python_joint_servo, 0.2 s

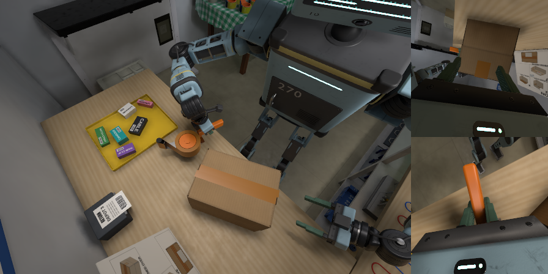R joints 68 58 -60 119 89 -98 -100, 335 -258 79, -32 13 -94, 38 92 0, 22. L joints 84 72 -86 110 -34 42 94, 426 208 150, 10 -90 -42, 99 11 -1, 80. Torso joints 464. Base. Camera 711 21 782, -41 -32 -85, -63 78 0
right.servo_j([1.183, 1.012, -1.051, 2.084, 1.545, -1.714, -1.751])
right.gripper.move(0.022)
left.servo_j([1.469, 1.263, -1.506, 1.922, -0.591, 0.735, 1.640])
left.gripper.move(0.080)
torso.move(0.464)
base.move(0.000, 0.000, 0.000)

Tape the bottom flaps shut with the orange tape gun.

right.servo_j([1.183, 1.015, -1.050, 2.095, 1.537, -1.710, -1.744])
right.gripper.move(0.000)
left.servo_j([1.467, 1.264, -1.505, 1.922, -0.590, 0.736, 1.637])
base.move(0.004, -0.033, 0.050)
